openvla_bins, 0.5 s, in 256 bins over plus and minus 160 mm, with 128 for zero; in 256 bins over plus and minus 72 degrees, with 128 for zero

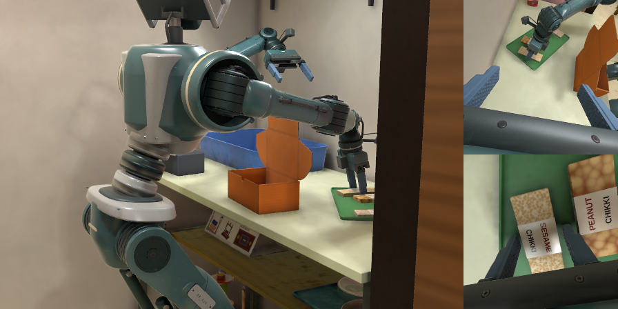R 372 103 2022, 20 95 24, 26 19 -95, 60. L 202 -247 2210, 39 70 -60, -88 8 -47, 110. Base. Camera 1231, 0 -98 -18

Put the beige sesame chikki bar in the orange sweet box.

128 128 128 128 128 128 99 128 128 128 128 128 128 255 128 128 128
